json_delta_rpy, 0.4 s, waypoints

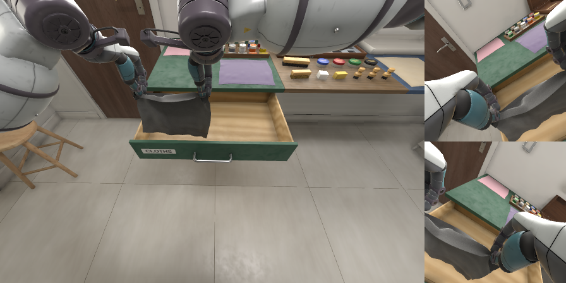R 670 38 934, -1 0 -100, 100 -1 -1, 0, tips 23 60 151, 29 77 153, 5 68 154. L 670 238 935, -1 0 -100, -100 0 1, 0, tips 23 -62 150, 31 -79 153, 6 -75 153. Base. Camera 253 1 1223, 62 1 -79, 2 -100 0

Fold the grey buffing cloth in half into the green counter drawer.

{"right": {"position": {"x": 0.2, "y": 0.1, "z": 0.1}, "thumb": {"thumb_x": 3.5, "thumb_y": 28.5, "thumb_z": -15.6}, "index": {"index_x": -0.1, "index_y": -17.6, "index_z": -6.4}, "middle": {"middle_x": 1.1, "middle_y": -11.2, "middle_z": -5.1}}, "left": {"thumb": {"thumb_x": 3.3, "thumb_y": -27.3, "thumb_z": -14.8}, "index": {"index_x": -1.1, "index_y": 18.6, "index_z": -6.3}, "middle": {"middle_x": 0.5, "middle_y": 8.4, "middle_z": -3.4}}, "base": {"forward": 0.1, "left": 0.0, "turn_left": 0.0}}
